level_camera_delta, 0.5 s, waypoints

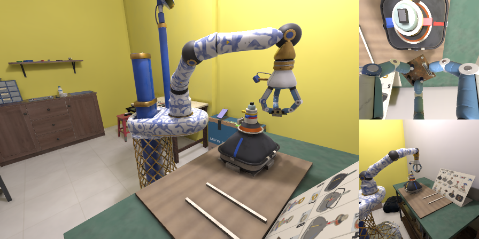R 346 195 594, -1 100 0, 99 1 15, 38, tips 0 -27 132, 26 14 133, -22 11 131. Base. Camera 435, -2 32 95, 100 6 0

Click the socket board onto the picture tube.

R476461521501432500485t500503499i491496496m507498497
